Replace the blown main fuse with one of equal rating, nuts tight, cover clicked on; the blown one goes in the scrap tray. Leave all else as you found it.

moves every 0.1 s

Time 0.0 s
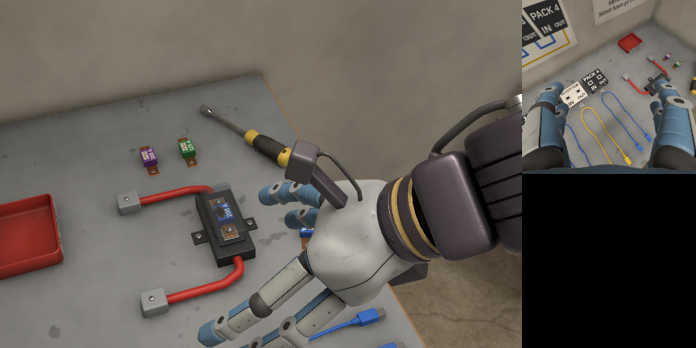C544 R502602328434571525530495595126t518426647i518574647m482574647r482426647e631520313

hold
R498500504500502499500
R495500510499504499500
R488502522498508497500
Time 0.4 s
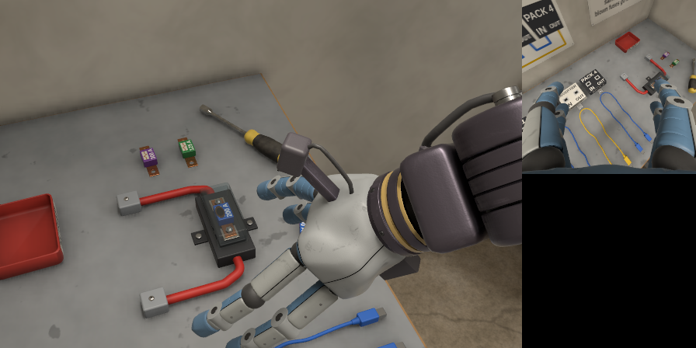C544 R501602331436572527534496594126t518426647i518574647m482574647r482426647e629520313

R482502535497514495500
R478505547495519494500
R478507555494522493500
R480511559493522492500
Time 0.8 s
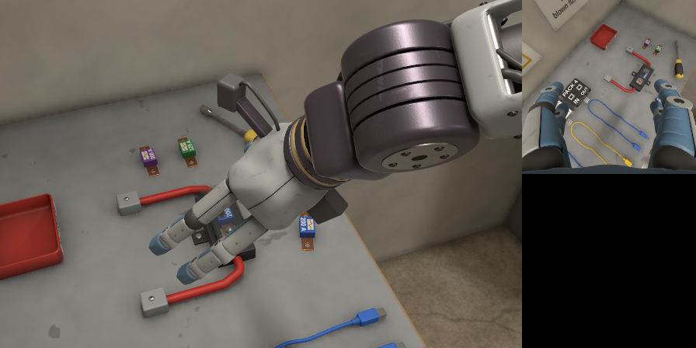C544 R492605352452580536558498582126t518426647i518574647m482574647r482426647e613521315

R482514559492522492500
R486516558491522492500
R489518557491521492500
R493519557490520493500
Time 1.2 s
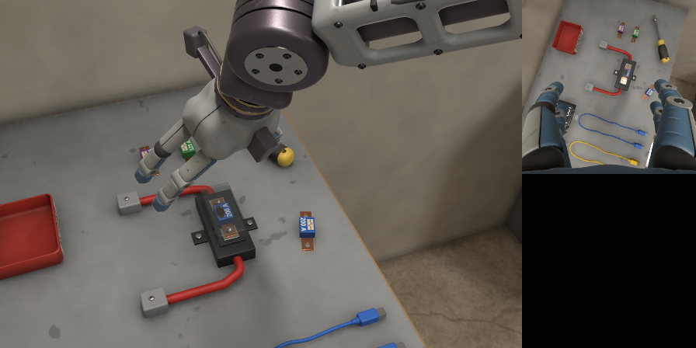C544 R488611373471589537578499563126t518426647i518574647m482574647r482426647e592527324

R495522555489520494500
R498522551489518494500
R500521544490515495500
R501516534492511496500
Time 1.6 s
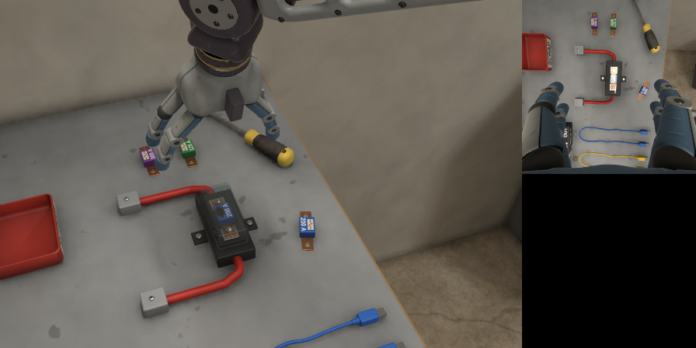C544 R487621396489596526592500539126t518426647i518574647m482574647r482426647e577536337

R501511522495508498500
R501505511498504499500
R501502503
R500501501500500500500
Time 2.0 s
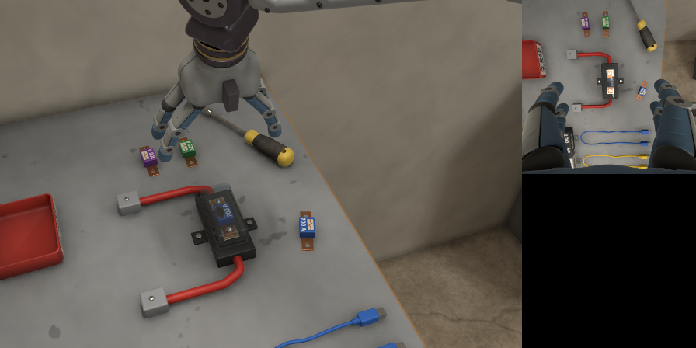C544 R488624400492597523594500534126t518426647i518574647m482574647r482426647e574540342

R500500500
hold
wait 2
R500500499
R499500497 B500500498
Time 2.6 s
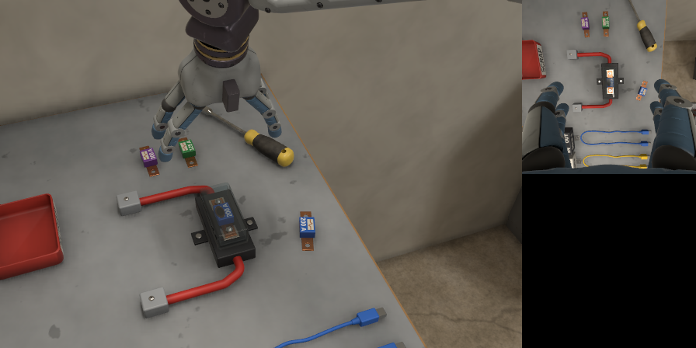C544 R488623400492597523594500534126t518426647i518574647m482574647r482426647e574540342

R499500494 B500499497
R498500491500499500500 B500498495
R498500488500498500500 B500498494
R497500486500498500500 B500498492
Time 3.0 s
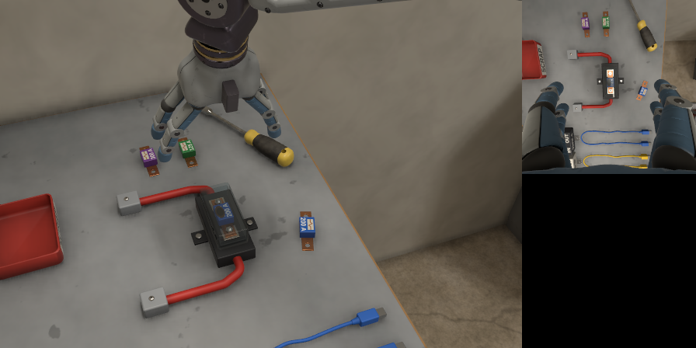C544 R488624400492597523594500534126t518426647i518574647m482574647r482426647e574539342

R497500483500498500500 B500498490
R497500481500498500500 B500497488
R496500479500498500500 B500497487
R495500476500497500500 B500496486
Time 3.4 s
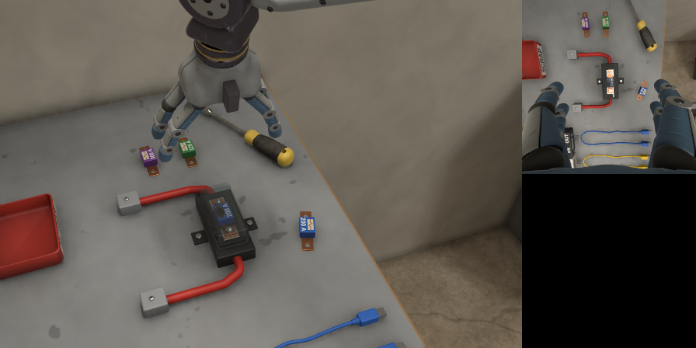C544 R488623400492597523594500534126t518426647i518574647m482574647r482426647e574537344

R495500474500497500500 B500496485
R495499472500497500500 B500496483
R495500470499496500500 B501496482
R495500468499496500500 B501495481
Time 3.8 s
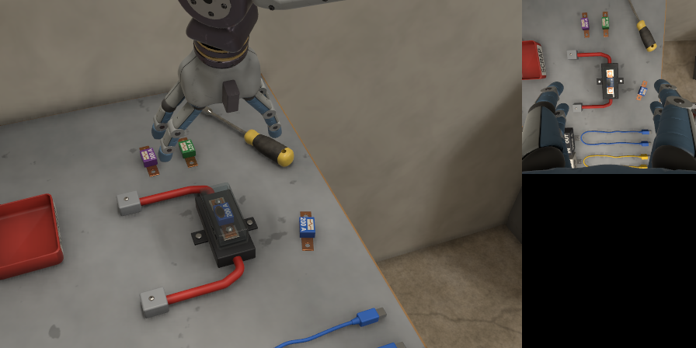C544 R488623400492597523594500534126t518426647i518574647m482574647r482426647e575536346

R494501466500496500500 B500495480
R495499465500496500500 B500495478
R494500463500495500500 B501494477
R494500462500495500500 B501494477
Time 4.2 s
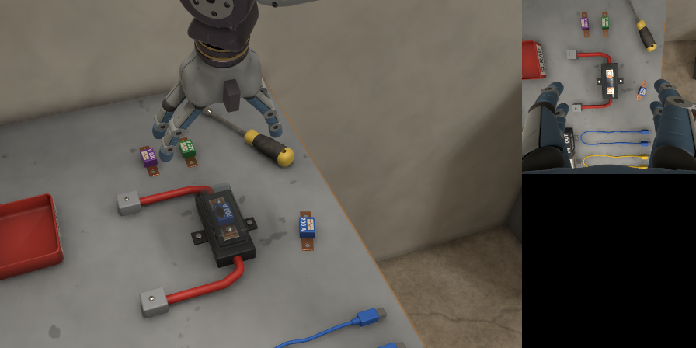C544 R488623400492597523594500534126t518426647i518574647m482574647r482426647e576533350

R493500460500496500500 B501494477
R494500460499496500500 B501494476
R494501460499495500500 B501494475
R494500459500495500500 B501494475
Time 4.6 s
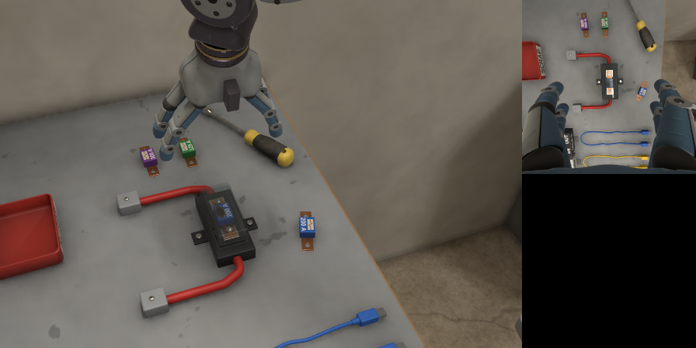C544 R488623401492597523594500533126t518426647i518574647m482574647r482426647e577531354

R493500458500495500500 B501494475
R494500459499495500500 B502494475
R494500459499495500500 B502494474
R494500458500495500500 B501494474
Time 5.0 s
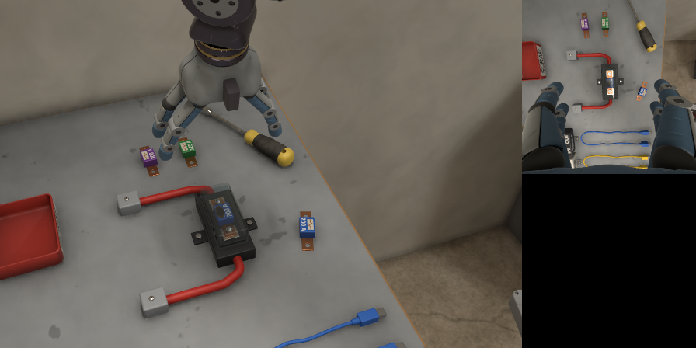C544 R488624401492597523594500533126t518426647i518574647m482574647r482426647e577530359

R495499459500495500500 B502494475
R494501459500495500500 B502494476
R494501460500495500500 B502494476
R495499461499495500500 B502495476
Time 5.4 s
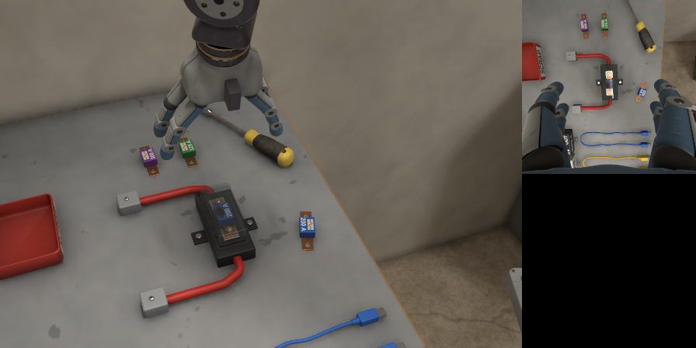C544 R488624401492597523594500533126t518426647i518574647m482574647r482426647e579529363

R494500462499495499500 B502495476
R496499464500496500500 B502495477
R495501465500496500500 B502495478
R496500466499496500500 B502496479
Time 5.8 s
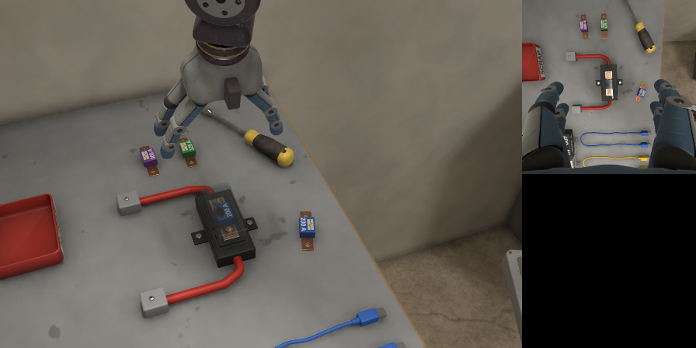C544 R488623401492597523594500533126t518426647i518574647m482574647r482426647e579528368

R495501469499496500500 B502496480
R496500470500496500500 B502496481
R496499472500497500500 B502497482
R496500473500497500500 B501497484
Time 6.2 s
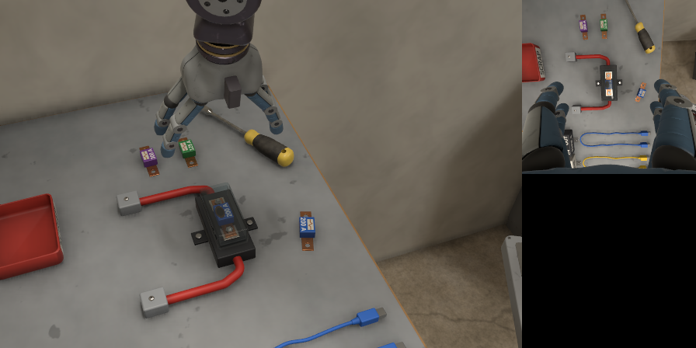C544 R488623402492597523594500533126t518426647i518574647m482574647r482426647e580528372

R497500476500497500500 B501497485
R497500479500497500500 B502497486
R497501481499497500500 B502498488
R498499483 B501498489
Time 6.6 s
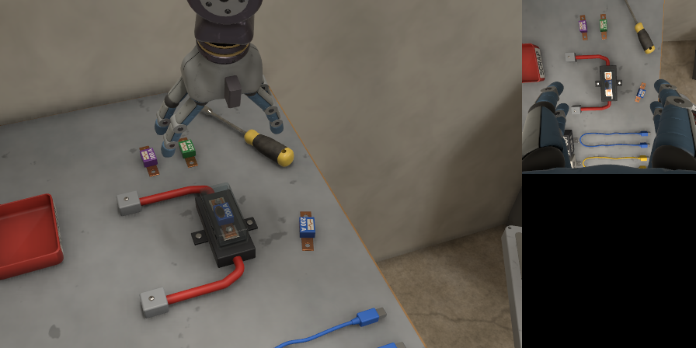C544 R488623402492597523594500533126t518426647i518574647m482574647r482426647e580527375

R498500485500498500500 B501498491
R498500488 B501498492
R498501491500499500500 B501499494
R499499494 B500500496
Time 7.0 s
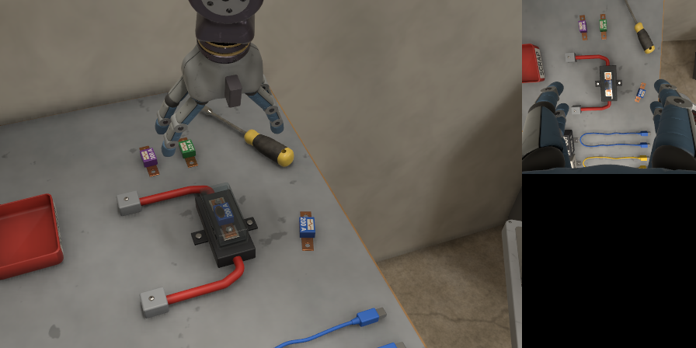C544 R488623403492597523595500533126t518426647i518574647m482574647r482426647e580527377

R499500496 B500500498
R500500498
hold
hold
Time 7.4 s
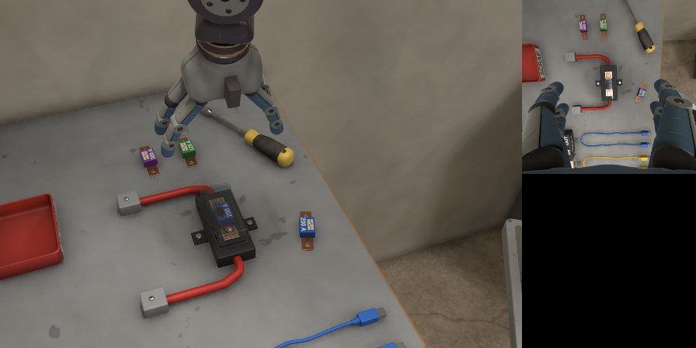C544 R488624402492597523595500532126t518426647i518574647m482574647r482426647e580527377

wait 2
R499505500e499505500
R499513500e498512500
R499522500e498518501
R500525500e498520501
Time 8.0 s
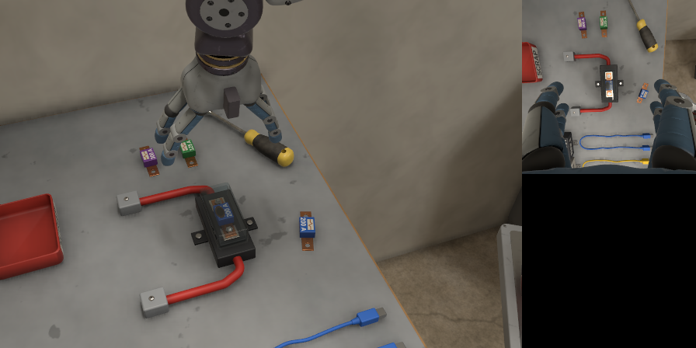C544 R488627402492597523595500532126t518426647i518574647m482574647r482426647e580532377

R500526500e498520501
R501522500e499519501
R501519500e501519500
R501513500e503517500
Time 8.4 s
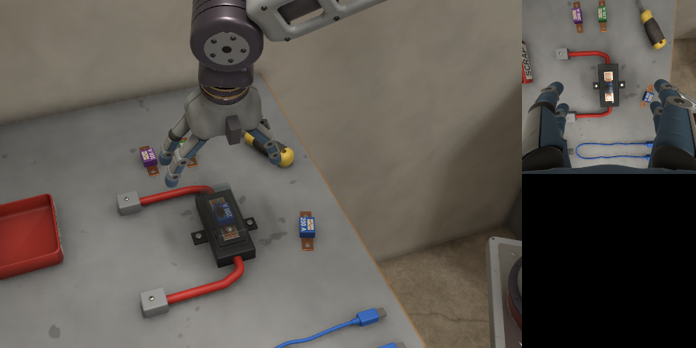C544 R488638402492597523595500532126t518426647i518574647m482574647r482426647e579540377

hold
hold
hold
R500501500
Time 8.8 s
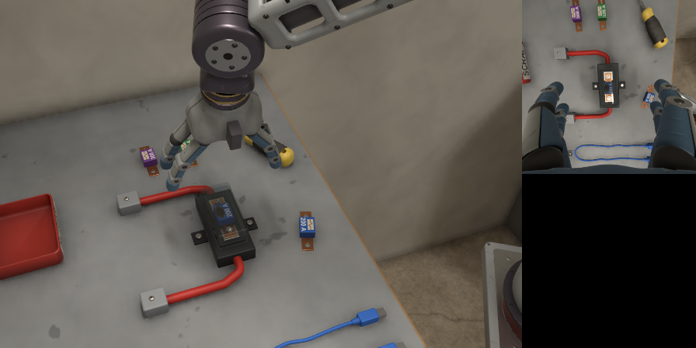C544 R488640402492597523595500532126t518426647i518574647m482574647r482426647e580542377

hold
R500503500t500503500i500497500m500497500r500503500
R500510498t500506500i500494500m500494500r500506500
R500518497499499500500t500509500i500491500m500491500r500509500
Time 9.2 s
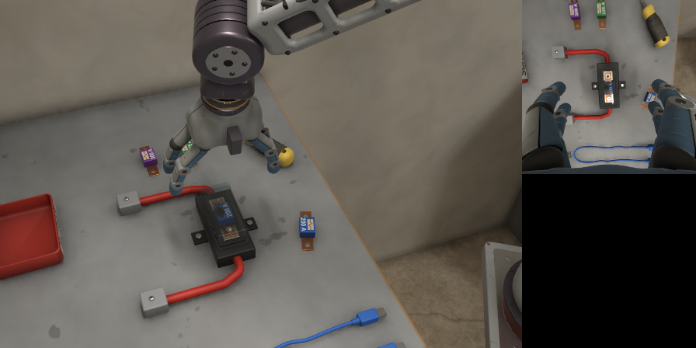C544 R488642402492597523595500533122t518431647i518569647m482569647r482431647e579542377

R500523496t500510500i500490500m500490500r500510500
R500524496499499499500t500509500i500490500m500490500r500510500
R499520497t500507500i500490500m500490500r500510500
R499514498t500505500i500490500m500490500r500510500
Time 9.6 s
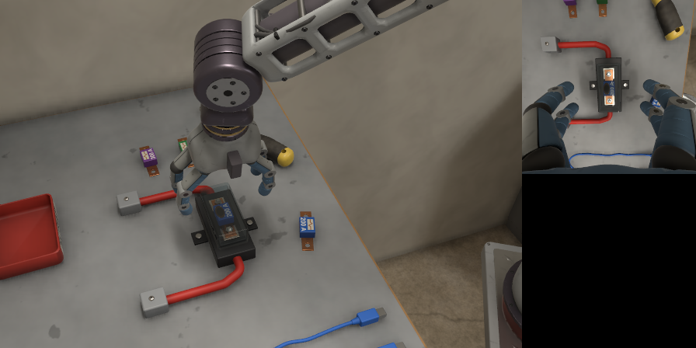C544 R488651400493597522594500534098t518442647i518556647m482556647r482444647e575544378

Rt500505500i500489500m500489500r500511500
R500502499t500506500i500489500m500489500r500511500
Rt500507500i500489500m500489500r500511500
Rt500508500i500496500m500496500r500504500
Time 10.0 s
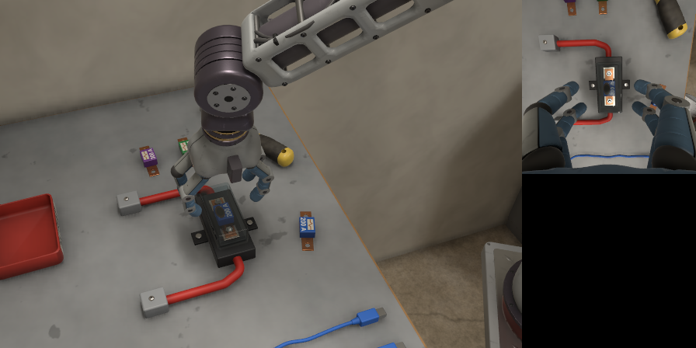C544 R488652400493597522594500534077t518450647i518543647m482543647r482457647e574544378

Rt500509500i500496500m500496500r500504500
Rt500509500
Rt500504499i500486498m500486498r500514498
Rt500500499i500499500m500499500r500501500
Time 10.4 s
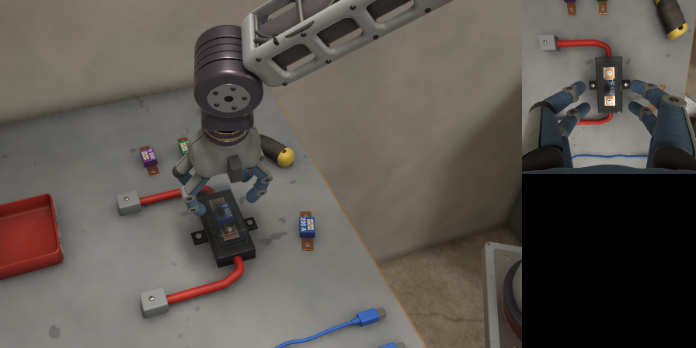C544 R488652400493597522594500534060t518459646i518535646m482535646r482465646e574544378

Rt500501500i500502500m500502500r500498500
hold
R500504501
R500512502
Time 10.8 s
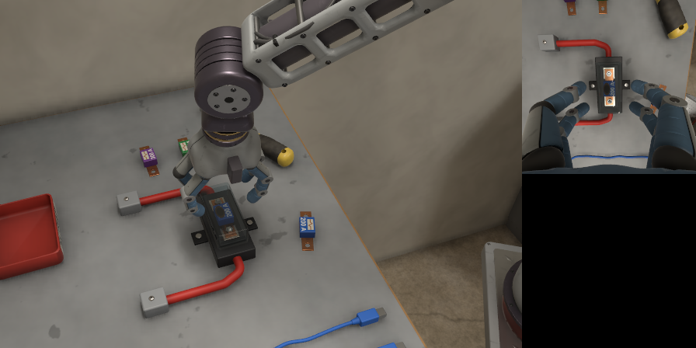C544 R488653400492597522594500534064t518460647i518540647m482540647r482460647e574544378

R500521502500499500500
R500527502501499501500
R500527503
R500521502
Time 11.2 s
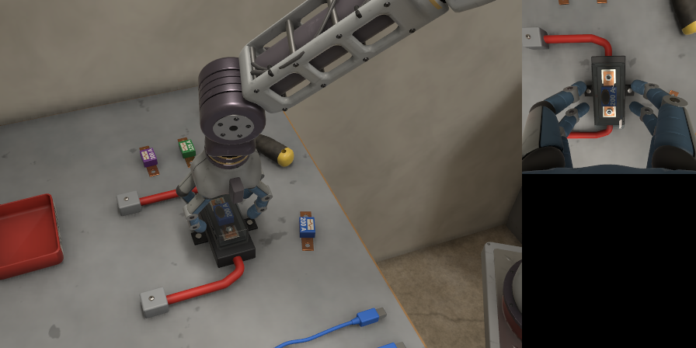C544 R488664401492597522594500535064t518460647i518540647m482540647r482460647e569546378

R500514501
hold
R500502500
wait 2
Rt500503500i500497500m500497500r500503500
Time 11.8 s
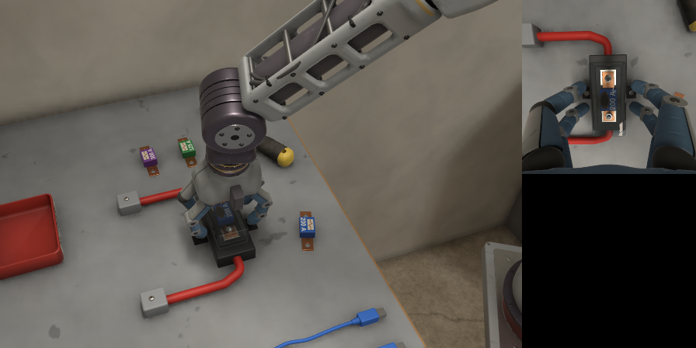C544 R488666401491597522594500535064t518460647i518540647m482540647r482460647e567547379

Rt500505500i500495500m500495500r500505500
Rt500505500i500495500m500495500r500505500
Rt500505500i500495500m500495500r500505500
Rt500505500i500495500m500495500r500505500
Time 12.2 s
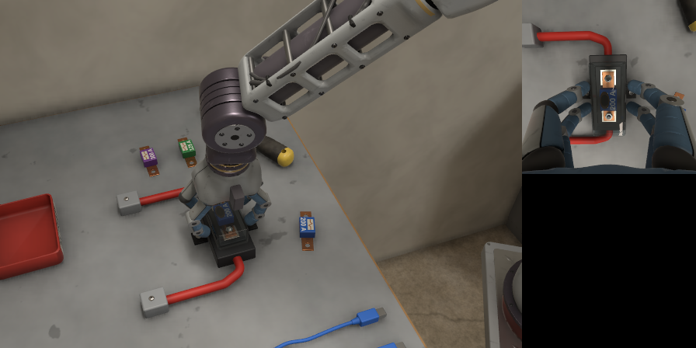C544 R488666401491597522594500535052t518466647i518534647m482534647r482466647e567547379

Rt500505500i500495500m500495500r500505500
Rt500505500i500495500m500495500r500505500
Rt500501500i500495500m500495500r500505500
Rt500501500i500499500m500499500r500501500
Rt500512497i500484496m500484496r500516496
Rt500526491i500467487m500467487r500534487
Rt500536484i500453475m500453475r500548475
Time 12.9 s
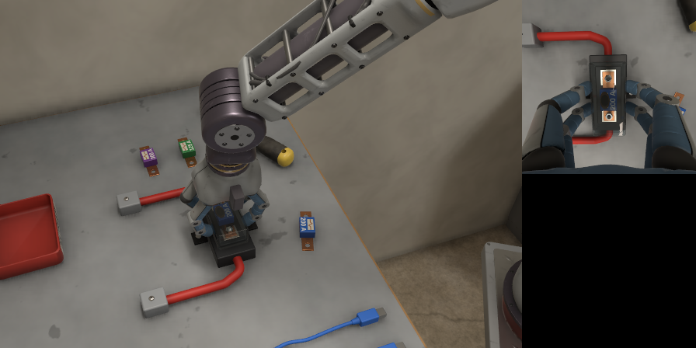C544 R488666401491597522594500535042t518471647i518528646m482530647r482471646e567547379

Ri500454476r500547476
Rm500453475
Rt500533485r500545477
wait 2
R500496500
R500493500
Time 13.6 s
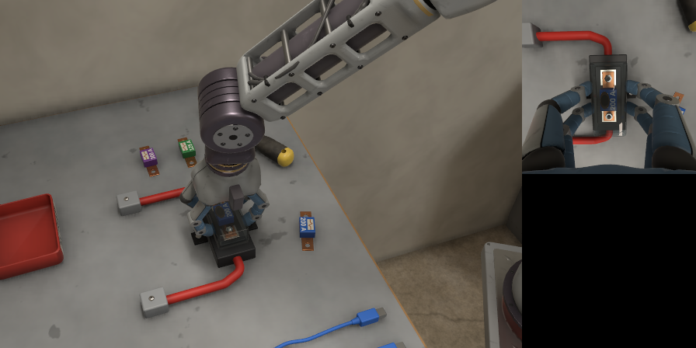C544 R488666401492597522594500535041t518472646i518529646m482529646r482472646e567547379

R500490500
R500490500
R500489500
R498486499
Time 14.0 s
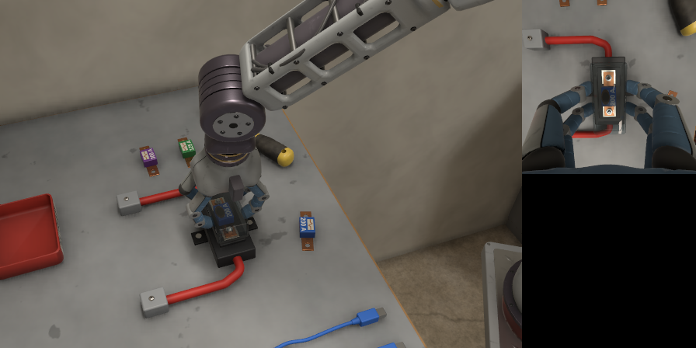C544 R488661401491597522594500535041t518472646i518529646m482529646r482472646e570546378

R488485494500499500500
R475485488500498500500
R461491481500497500500
R451497476500497500500
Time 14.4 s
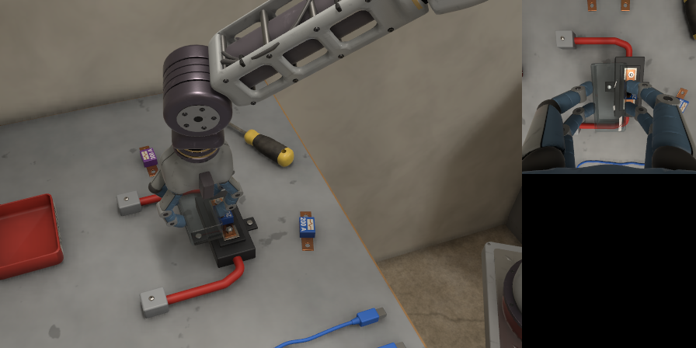C544 R475656395491597522593500538041t518473646i518530646m482529646r482472646e566548377

R454514478500497500500
R463525482500497500500
R479532490
R493531497
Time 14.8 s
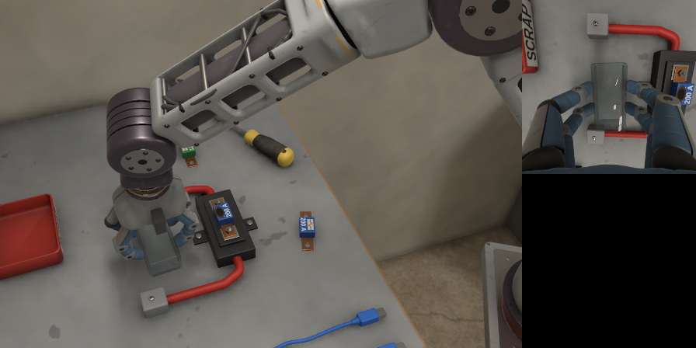C544 R463667389491597522591499540041t518473646i518530646m482529646r482472646e551557374

R500523500
R500515500
R501507500
Rm500454477
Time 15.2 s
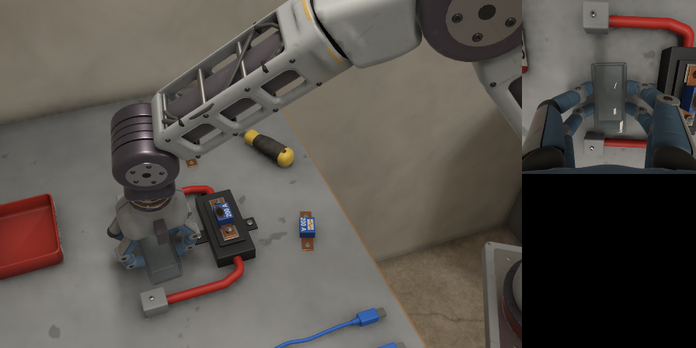C544 R463671389490597521591500541041t518473646i518529646m482529646r482472645e548559374

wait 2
Rt500517494i500474491m500474492r500524492
Rt500499500i500499500m500499500r500501500
Ri500500501m500500501r500500501
Ri500501500
Rt500500499m500499500r500501500
